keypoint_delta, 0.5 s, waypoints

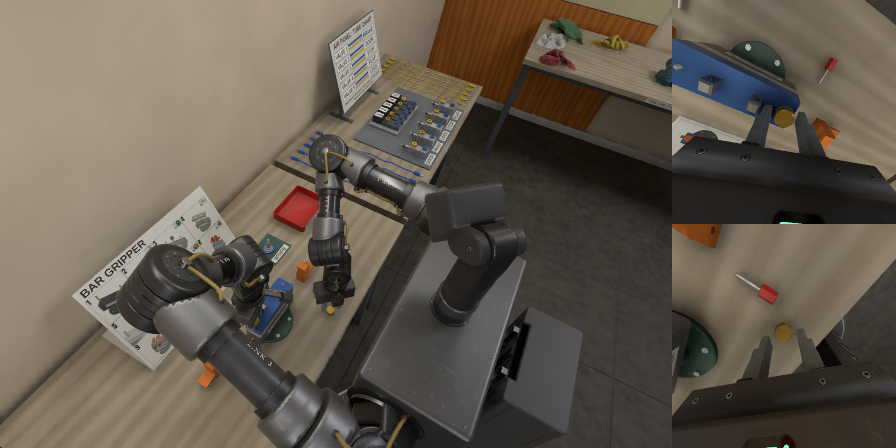R 80 1047 558, 0 100 0, 96 0 29, 36. L -128 950 458, 0 100 0, -26 0 -97, 34. Base. Camera 1886, 7 76 64, 100 -9 0

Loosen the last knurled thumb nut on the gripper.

R500500500 L500500500509501514490501485 B500500500
